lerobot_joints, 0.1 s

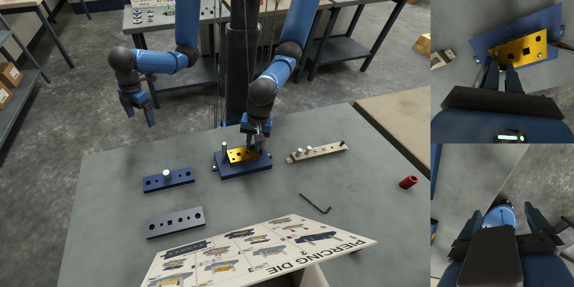R joints 30 8 111 0 -115 0, 428 -416 117, 6 -4 -100, -50 -87 0, 94. L joints -26 23 82 0 -105 -169, 525 -2 76, 1 0 -100, -25 -97 0, 18. Torso joints 767. Base. Camera 989 -113 645, -64 -3 -77, -2 100 -3
{"right_j1.pos": 30.0, "right_j2.pos": 8.4, "right_j3.pos": 110.7, "right_j4.pos": 0.1, "right_j5.pos": -114.8, "right_j6.pos": -0.2, "right_grip.pos": 100, "left_j1.pos": -26.1, "left_j2.pos": 23.2, "left_j3.pos": 82.0, "left_j4.pos": -0.1, "left_j5.pos": -104.6, "left_j6.pos": -168.6, "left_grip.pos": 19, "t1.pos": 767.3, "forward.pos": 0.0, "left.pos": 0.0, "turn_left.pos": 0.0}

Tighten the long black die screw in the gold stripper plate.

{"right_j1.pos": 30.0, "right_j2.pos": 8.3, "right_j3.pos": 110.7, "right_j4.pos": 0.1, "right_j5.pos": -114.8, "right_j6.pos": -0.2, "right_grip.pos": 100, "left_j1.pos": -26.1, "left_j2.pos": 23.2, "left_j3.pos": 82.0, "left_j4.pos": -0.1, "left_j5.pos": -104.6, "left_j6.pos": -168.5, "left_grip.pos": 27, "t1.pos": 767.3, "forward.pos": 0.0, "left.pos": -0.1, "turn_left.pos": 0.0}
